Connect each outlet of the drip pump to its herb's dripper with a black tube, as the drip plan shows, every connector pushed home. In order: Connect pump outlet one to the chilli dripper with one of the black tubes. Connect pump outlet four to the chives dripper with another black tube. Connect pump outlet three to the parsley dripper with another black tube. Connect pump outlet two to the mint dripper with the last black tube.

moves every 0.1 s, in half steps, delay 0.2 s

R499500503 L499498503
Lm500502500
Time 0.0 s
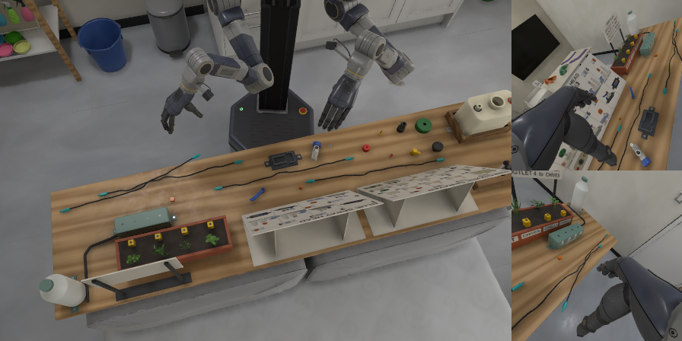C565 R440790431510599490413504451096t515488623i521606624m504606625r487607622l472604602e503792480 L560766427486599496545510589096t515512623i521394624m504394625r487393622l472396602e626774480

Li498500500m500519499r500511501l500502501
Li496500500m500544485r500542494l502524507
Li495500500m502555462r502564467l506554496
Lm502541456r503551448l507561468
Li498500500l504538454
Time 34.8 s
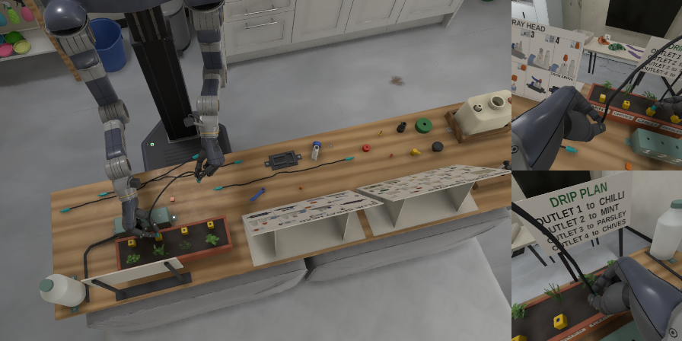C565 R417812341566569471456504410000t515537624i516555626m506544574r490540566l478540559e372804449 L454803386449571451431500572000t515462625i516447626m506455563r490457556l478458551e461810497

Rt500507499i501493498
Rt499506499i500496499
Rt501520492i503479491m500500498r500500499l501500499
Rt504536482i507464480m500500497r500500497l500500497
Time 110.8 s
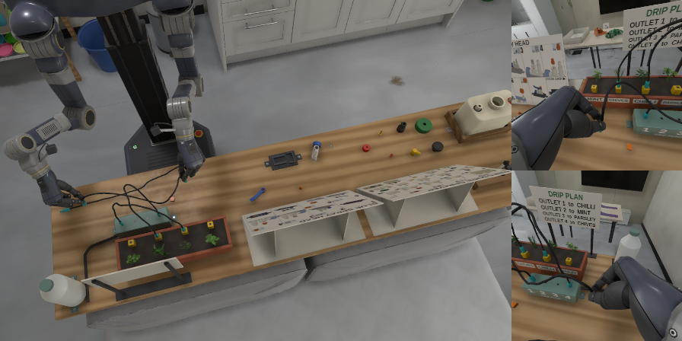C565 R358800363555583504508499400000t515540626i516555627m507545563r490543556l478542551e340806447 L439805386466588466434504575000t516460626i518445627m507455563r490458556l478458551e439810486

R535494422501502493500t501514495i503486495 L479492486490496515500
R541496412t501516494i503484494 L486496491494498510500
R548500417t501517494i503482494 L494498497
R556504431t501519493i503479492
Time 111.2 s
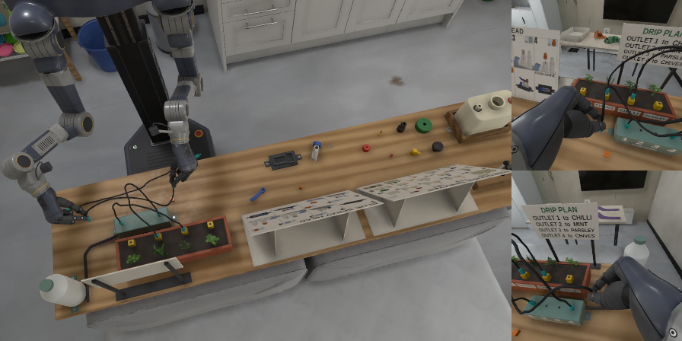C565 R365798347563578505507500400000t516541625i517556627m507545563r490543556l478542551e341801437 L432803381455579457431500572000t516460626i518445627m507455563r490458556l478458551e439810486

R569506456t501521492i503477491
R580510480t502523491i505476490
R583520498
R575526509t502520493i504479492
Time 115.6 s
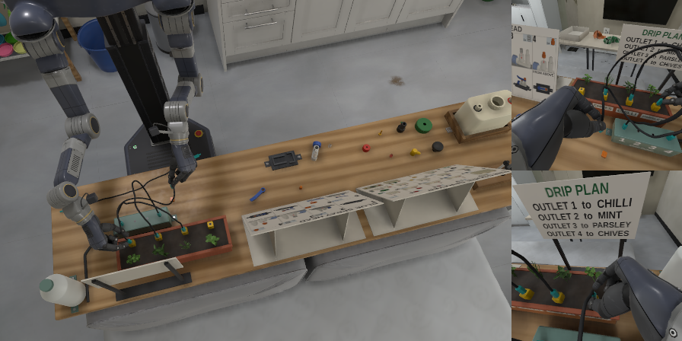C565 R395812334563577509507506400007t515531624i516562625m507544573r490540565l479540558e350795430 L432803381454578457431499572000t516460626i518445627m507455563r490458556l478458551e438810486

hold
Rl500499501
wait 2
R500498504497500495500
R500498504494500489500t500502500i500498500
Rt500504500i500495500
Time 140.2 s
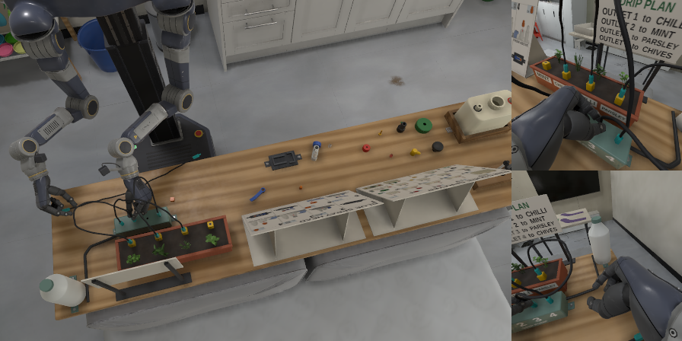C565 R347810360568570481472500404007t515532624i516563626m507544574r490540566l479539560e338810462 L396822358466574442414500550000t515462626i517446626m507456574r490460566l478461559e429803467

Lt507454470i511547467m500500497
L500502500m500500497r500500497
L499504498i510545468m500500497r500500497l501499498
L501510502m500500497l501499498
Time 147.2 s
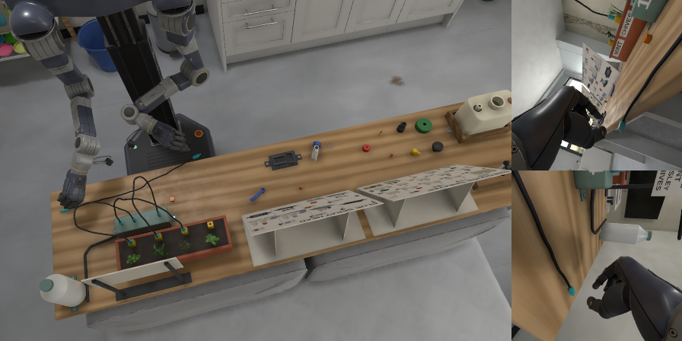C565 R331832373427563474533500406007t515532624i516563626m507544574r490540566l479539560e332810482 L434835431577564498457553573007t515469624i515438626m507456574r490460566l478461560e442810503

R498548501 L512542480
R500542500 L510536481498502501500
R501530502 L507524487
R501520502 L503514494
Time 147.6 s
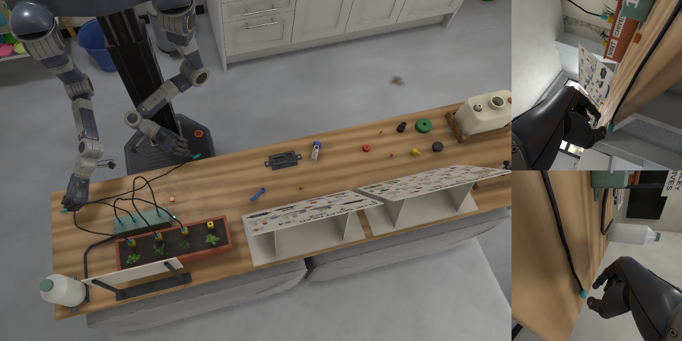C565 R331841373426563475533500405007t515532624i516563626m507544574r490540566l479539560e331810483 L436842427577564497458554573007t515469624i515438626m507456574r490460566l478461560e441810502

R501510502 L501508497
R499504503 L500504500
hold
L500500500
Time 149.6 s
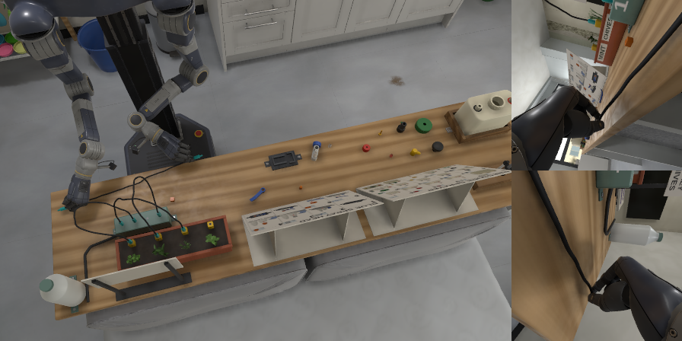C565 R331840374426563475533500405000t516538625i517553626m507544571r490540564l479539557e331810483 L438839422574568502461540583000t515457625i516441626m507456574r490460566l479461559e441810503

R504452507m500500497r500500497l500500498 L513458470530512509500m500500497r500500497l501500497
R502452508m500500497l500500498 L513458470529512507500t500477491i501524490m500500497
R502456508m500500497r500500497l500501498 L513460473526512506500m500500497r500500497l500500498
R502466508m500500497l500501498 L509470479521508505500m500500497l500500498
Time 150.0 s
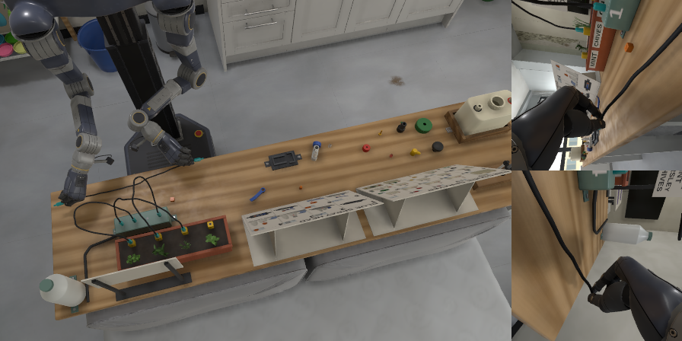C565 R331831375426563475533500406000t515538625i516553626m507544567r491540561l479539555e331810483 L440831415570571512467517593000t517457625i519442627m507456570r490460562l479461556e439811498

R503478505r499501498 L507480487513504502500m500500497r500499497l500500498
Rm500501498l500501499 L504490495505502502500m500500497l500499498
R499496503 Lm500500497
Rr500501499l500501499 Lm500499498r500499499l500499499
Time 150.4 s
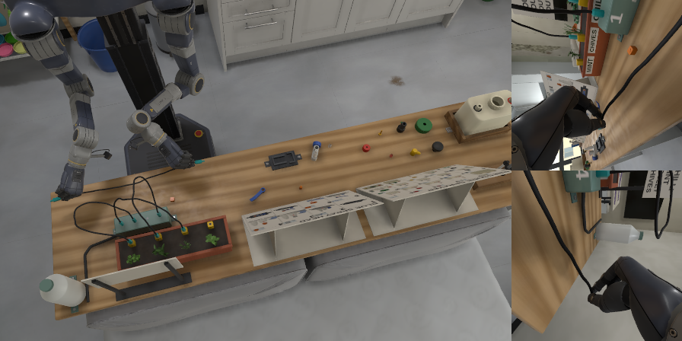C565 R332824376426563475533500406000t515538625i516553626m507544564r490540558l479540552e331810482 L442824411568571519472501596000t518457626i520442627m507456566r490460559l479461553e437810491

Ll500499499
Rr500502499 Lr499499499
Lr499499499l500499499
hold
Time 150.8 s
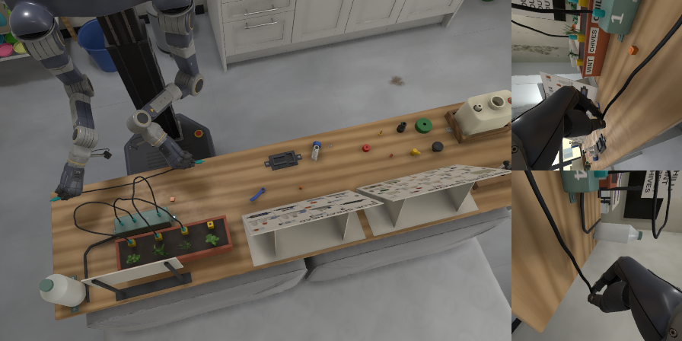C565 R332823376426563475533500406000t515538625i516553626m507545563r490541557l478541551e331810482 L442824410568571519472500596000t518457626i520442627m507455563r490459557l478459552e437810490

Lr500498499
hold
hold
R503496505500500496500 L504496500499500503500
R507494508500502491500 L509494500495498507500
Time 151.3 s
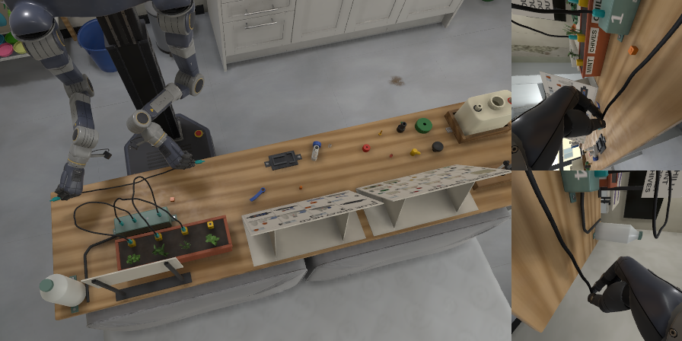C565 R332823376426563475533500405000t515538625i516553626m507545563r490543556l478541551e331810482 L442824410568571519473501596000t518457626i520442627m507455563r490457556l478458551e437810490

R515488510500504484500 L518488499491496514500
R524484510501506477500 L527484499488494520500
R532482508501510472500 L533482498486492525500
R535480506501510468500 L536480494484492529500
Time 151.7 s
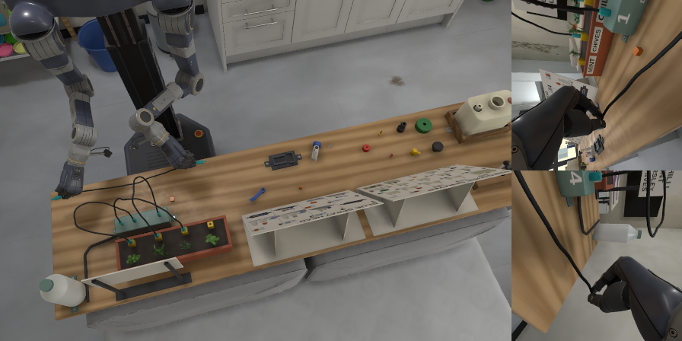C565 R333822377431568476531498405000t515538625i516553626m507545563r490543556l478541551e331810482 L444823410563575518471502596000t518457626i520442627m507455563r490457556l478458551e437810491

R538478507502510465500 L536478494482494530500
R539478509502510465500 L536478494482494530500
R541480508501510468500 L533478494482492530500
R542482507501510468500 L530478493482492530500
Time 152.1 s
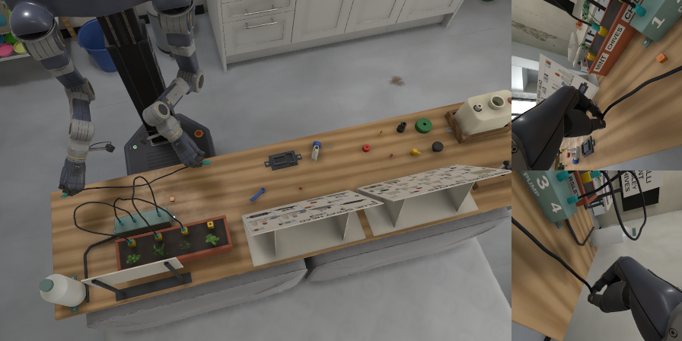C565 R342819379447583481523492403000t515538625i516553626m507545563r490543556l478541551e333811478 L451819408545589511465506593000t518457626i520442627m507455563r490457556l478458551e438811494

R544480506502512465500 L529478491482492530500
R545480508502512465500 L527478490484492529500
R548482508502510465500 L526478488484492529500
R549484507500510466500 L524478489483492532500
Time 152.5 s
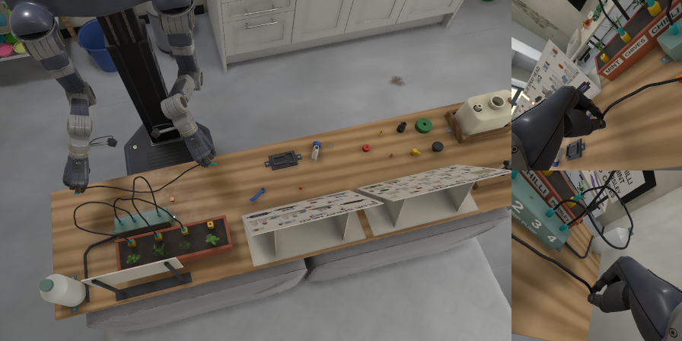C565 R352815380469594485512488401000t515538625i516553626m507545563r490543556l478541551e335811473 L457815406522598500457509590000t518457626i520442627m507455563r490457556l478458551e438811494

R551484506500510466500 L522480490483492532500
R551484506502510465500 L521480489482492530500
R553484506502510465500 L518478488482492530500
R556484506500510466500 L516480487482492530500
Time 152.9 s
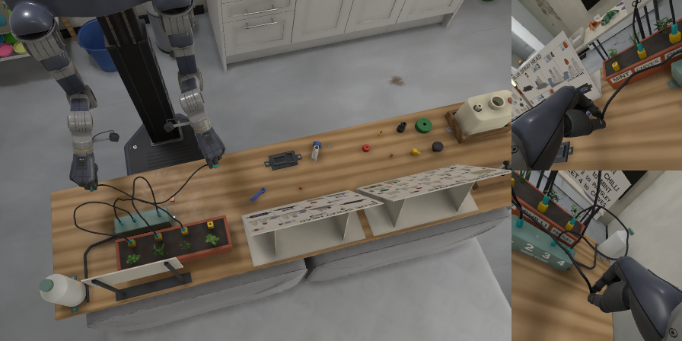C565 R364812382494599487501487401000t515538625i516553626m507545563r490543556l478541551e336811469 L462811402498599489450509586000t518457626i520442627m507455563r490457556l478458551e438810491

R559484504500510466500 L514480483484492529500
R562486505502510465500 L512480484484492529500
R562488505502510465500 L511480483482492530500
R563486507500510466500 L509480484482492530500
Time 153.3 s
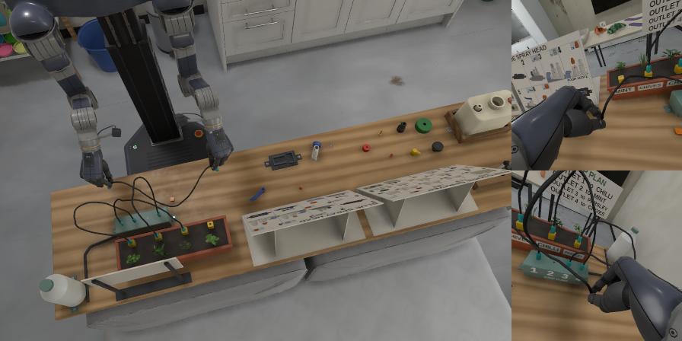C565 R378808382519597487490489401000t515538625i516553626m507545563r490543556l478541551e338810467 L465806398477594475442508581000t518457626i520442627m507455563r490457556l478458551e439810488

R566486508500510466500 L506480481482492530500
R567488507501510468500 L506482477483492527500
R561490503502508470500 L503486464486490524500
R550490500502508474500 L501488447490488519500
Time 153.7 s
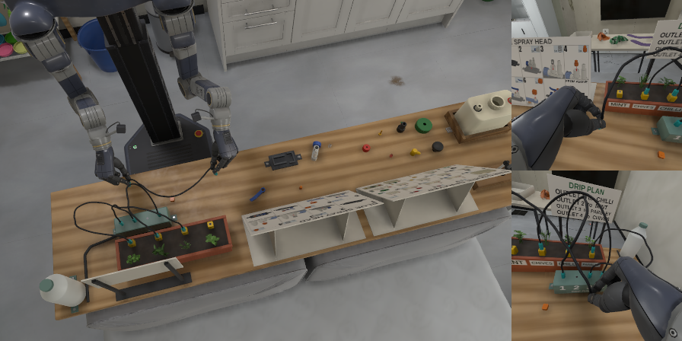C565 R394805383543589485480494402000t515538625i516553626m507545563r490543556l478541551e339810466 L466801393458582461436504577000t518457626i520442627m507455563r490457556l478458551e440810486

R536494499501506481500 L500492429492484511500
R523496497498504488500 L500496416496482505500
R511498499499502494500 L496504409498482501500e511484449
L493510406500482500500
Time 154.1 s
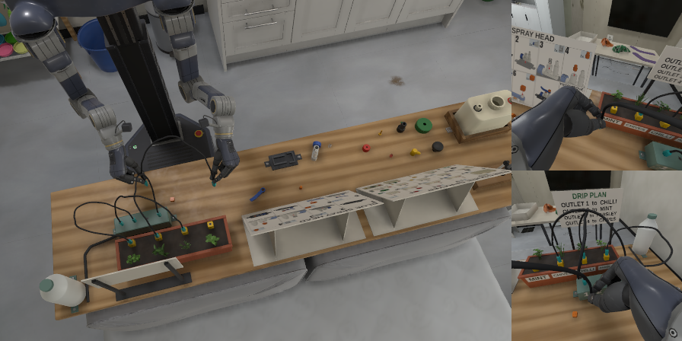C565 R406803383558579483473499404000t515538625i516553626m507545563r490543556l478541551e340810465 L467798381451571450429500570000t518457626i520442627m507455563r490457556l478458551e441808480

L489520417499486498500
L485528431499490498500
L485530451499492498500
L484528470
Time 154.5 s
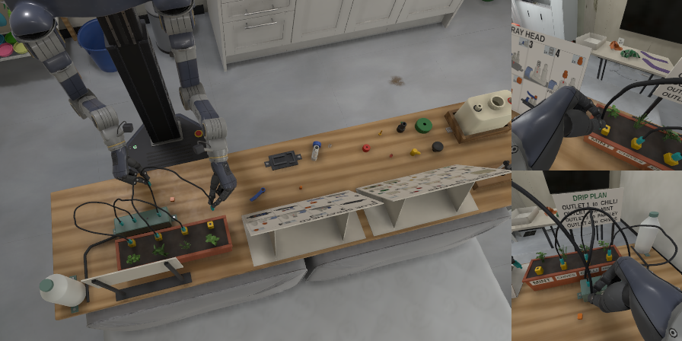C565 R408803383560578483472500404000t515538625i516553626m507545563r490543556l478541551e340810465 L466801360456571444421500562000t518457626i520442627m507455563r490457556l478458551e442805469

L491520487
L495512496
hold
hold
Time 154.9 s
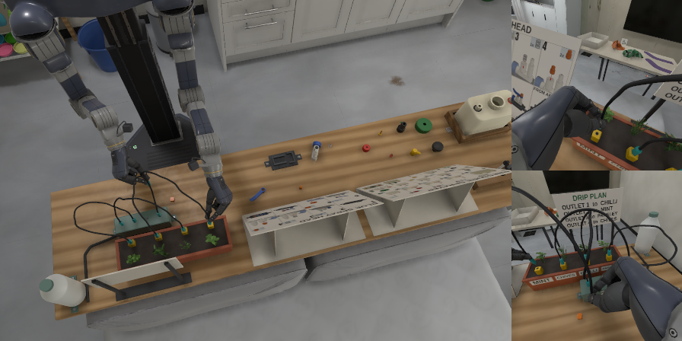C565 R407803383560578483472500404000t515538625i516553626m507545563r490543556l478541551e340810465 L463807352459571443419500559000t518457626i520442627m507455563r490457556l478458551e441804466

L499500503
hold
hold
hold
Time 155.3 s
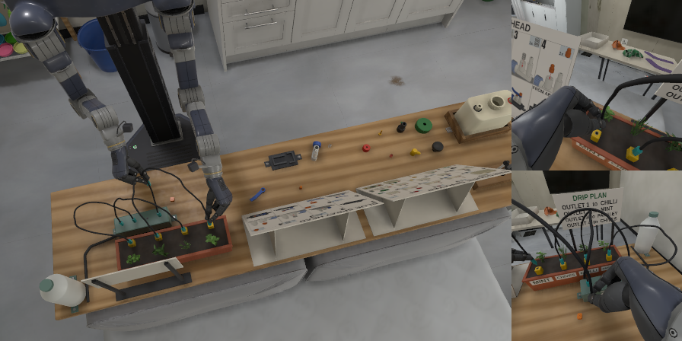C565 R407803383560578483472500404000t515538625i516553626m507545563r490543556l478541551e340810465 L463808352459571443419500559000t518457626i520442627m507455563r490457556l478458551e441804466

hold
hold
hold
hold
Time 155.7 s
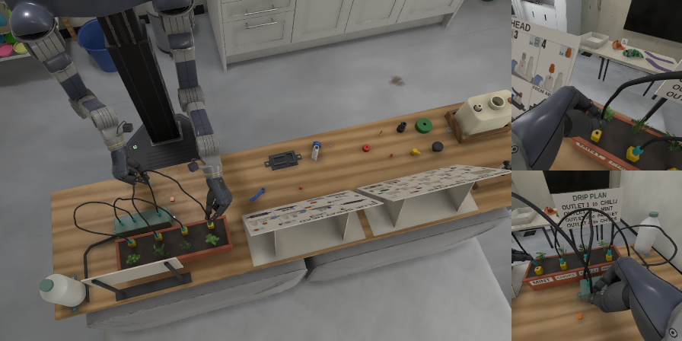C565 R407803383560578483472500404000t515538625i516553626m507545563r490543556l478541551e340810465 L463808352459571443419500559000t518457626i520442627m507455563r490457556l478458551e441804467

hold
hold
hold
L496498502506500499500t500474489i501528488
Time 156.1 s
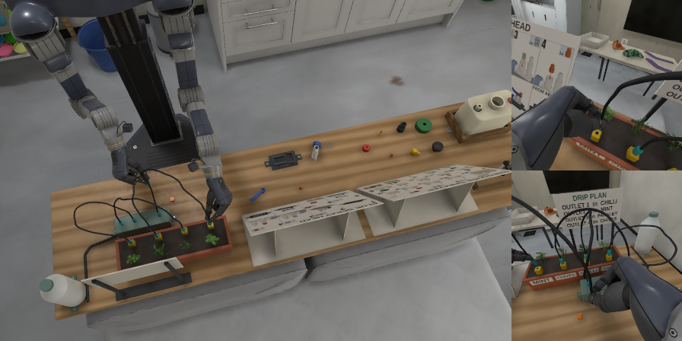C565 R407803383560578483472500404000t515538625i516553626m507545563r490543556l478541551e340810465 L463808352459571443419500559000t518457626i520442627m507455563r490457556l478458551e441804467

L496498502512500501500t501469486i502532485
L496498502513500500500t501468485i503533484
L497500504512500498500t503467485i506534484
L497500504508500498500
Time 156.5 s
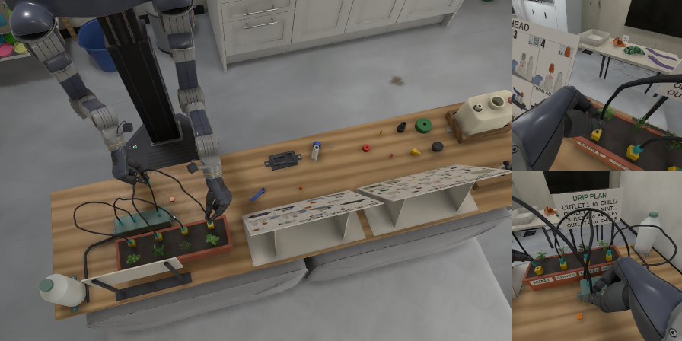C565 R407803383560578483472500404000t515538625i516553626m507545563r490543556l478541551e340810465 L463808352459573446419498559000t516457626i517443627m507455563r490457556l478458551e441803465

hold
Lt504466484
hold
hold
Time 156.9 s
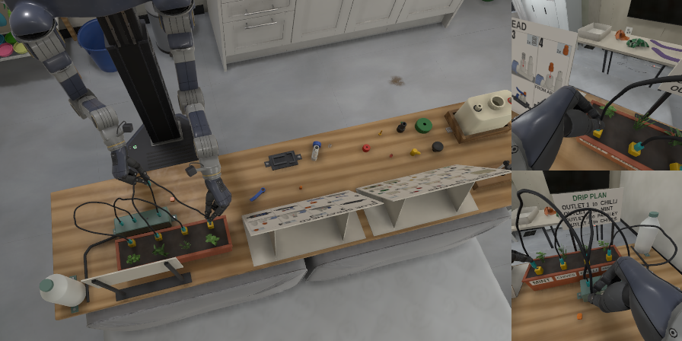C565 R407803383560578483472500404000t515538625i516553626m507545563r490543556l478541551e340810465 L463809353460577450419495558000t515458626i516444627m507455563r490457556l478458551e441802463

L496498502496500505500
L495500503490500507500
hold
hold
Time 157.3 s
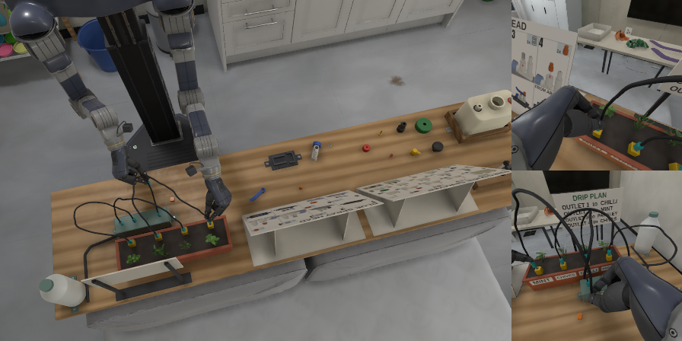C565 R407803383560578483472500404000t515538625i516553626m507545563r490543556l478541551e340810465 L463808353459576450419495558000t515458626i516444627m507455563r490457556l478458551e441802463

L499500503498500501500
hold
L501502502
L504502498
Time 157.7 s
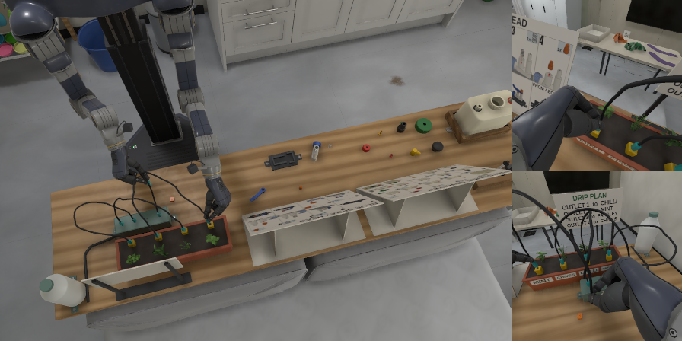C565 R407803383560578483472500404000t515538625i516553626m507545563r490543556l478541551e340810465 L462809353457573447419495559000t515458626i516444627m507455563r490457556l478458551e441803464

L505504497
L504504498
L502506499
L499506503
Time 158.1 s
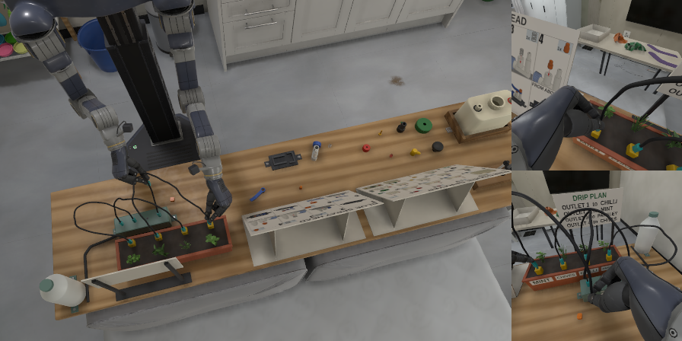C565 R407803383560578483472500404000t515538625i516553626m507545563r490543556l478541551e340810465 L463810352457573447419495559000t515458626i516444627m507455563r490457556l478458551e441803464

L498514505
L497520504
L497518504
hold
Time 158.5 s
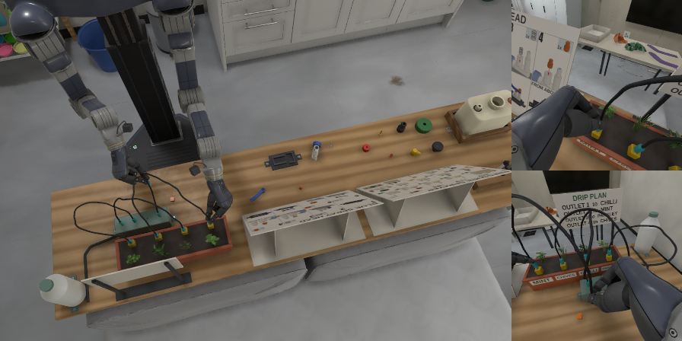C565 R407803383560578483472500404000t515538625i516553626m507545563r490543556l478541551e340810465 L463811352457572446419495559000t515458626i516444627m507455563r490457556l478458551e441803465

hold
hold
L499506503
L498500501t504466485
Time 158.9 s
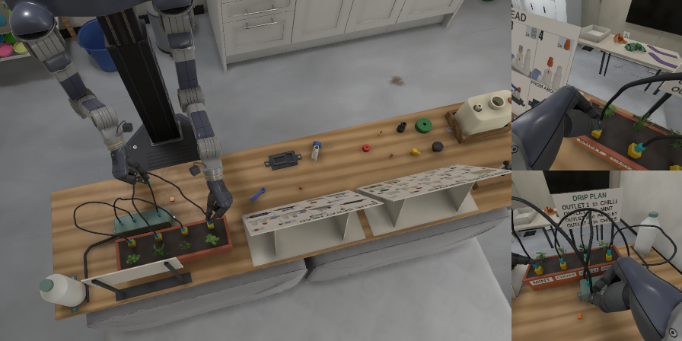C565 R407803383560578483472500404000t515538625i516553626m507545563r490543556l478541551e340810465 L463812352457572446419496559000t515458626i516444627m507455563r490457556l478458551e441803465

Lt503476490i505525489m500500502r500501502l500501501
Lt501495497i502508496m500501504r500502505l501501503
L497502504t500509499i500496499m500503508r500504507l501503506
Lt500510498i499494498m499501509r500502507l501502507
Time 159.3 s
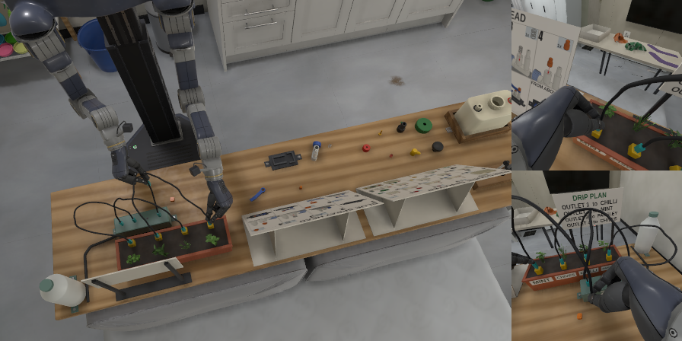C565 R407803383560578483472500404000t515538625i516553626m507545563r490543556l478541551e340810465 L463811352457573446419495559000t515458626i516444627m507455563r490457556l478458551e441803465

Lt500511499i499494499
Lt500506500r500499503
Lt500502500i500499500m500500501r500500502l500500501
Lt500499500l500500501
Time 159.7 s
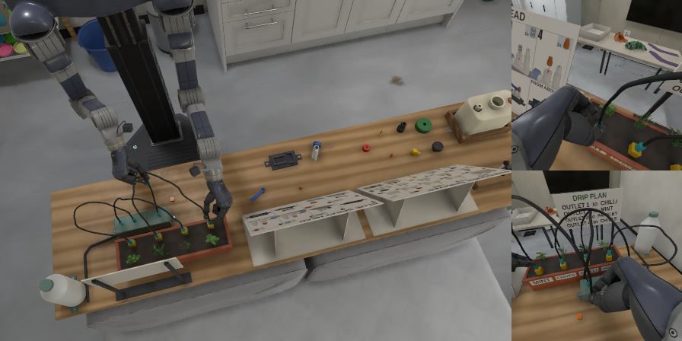C565 R407803383560578483472500404000t515538625i516553626m507545563r490543556l478541551e340810465 L463812352457573447419495559004t515467624i516439625m506457573r490460564l479461558e441803465

hold
hold
hold
hold
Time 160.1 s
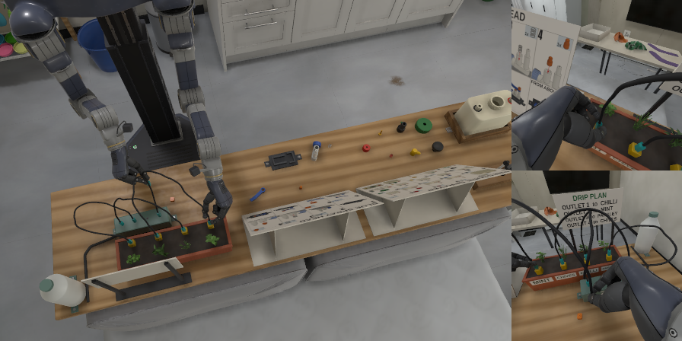C565 R407803383560578483472500404000t515538625i516553626m507545563r490543556l478541551e340810465 L463812352457573447419495559006t515469624i516439625m506456574r490460566l479461560e441803465

hold
hold
L500498500
L500498500499500498500t500497500i500502500
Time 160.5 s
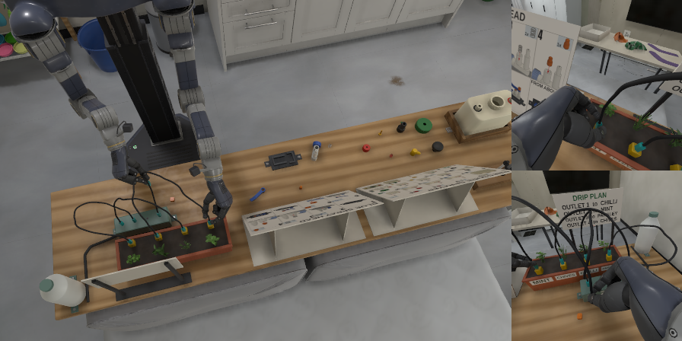C565 R407803383560578483472500404000t515538625i516553626m507545563r490543556l478541551e340810465 L463812352457573447419495559006t515468624i516439625m506456574r490460566l479461560e441803465

L500498500t500496500
Lt500496500i500503500
Lt500496500
Lt500496500i500503500
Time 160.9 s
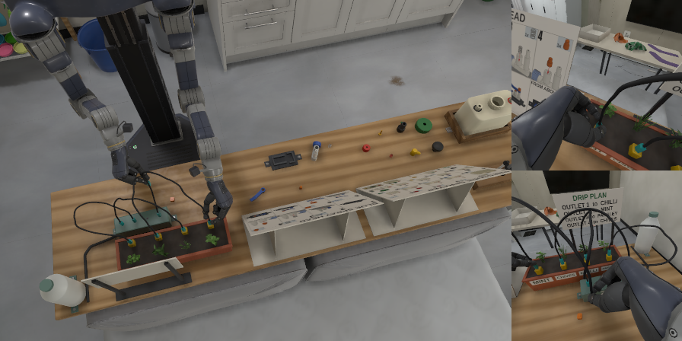C565 R407803383560578483472500404000t515538625i516553626m507545563r490543556l478541551e340810465 L463812352457573447419496559003t515466624i516440625m506457574r490460566l479461560e441803465

Li500503500
Lt499496500
Li500503500
Lt500495500i501504500
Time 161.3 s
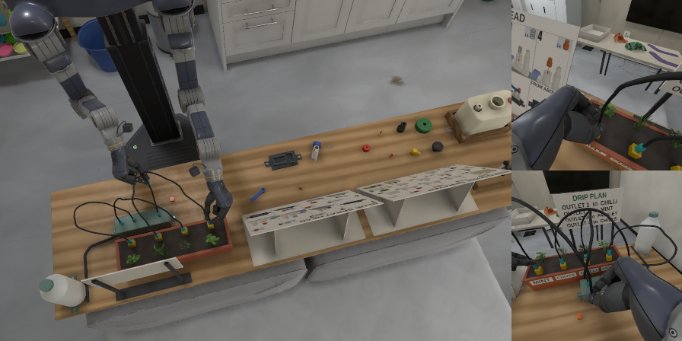C565 R407803383560578483472500404000t515538625i516553626m507545563r490543556l478541551e340810465 L463812352457573447419496559000t515462624i516443625m506457574r490460566l479461560e441803465

Lt500494500
Lt500493500i501506500
Lt499497499i500507499
Lt501481492i503519492m500500499r500500499l500500499
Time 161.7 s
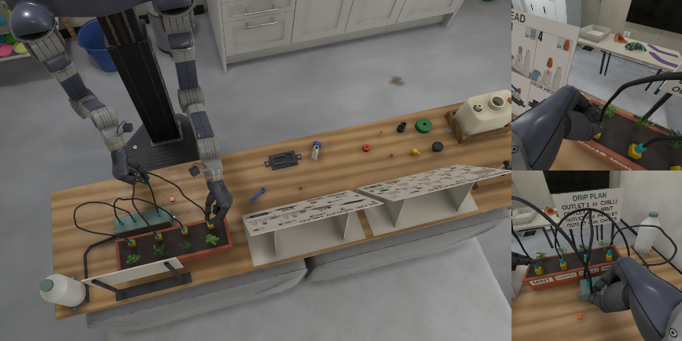C565 R407803383560578483472500404000t515538625i516553626m507545563r490543556l478541551e340810465 L463812352457573446419496559000t516460625i516443626m506457574r490460566l479461560e441803465

Lt504460482i507537481m500500497r500500497l501500497
Lt506447470i510545469
L498504501t506450471m500500497r500500497l501499497
L497508499m500500497r500500497l501499497
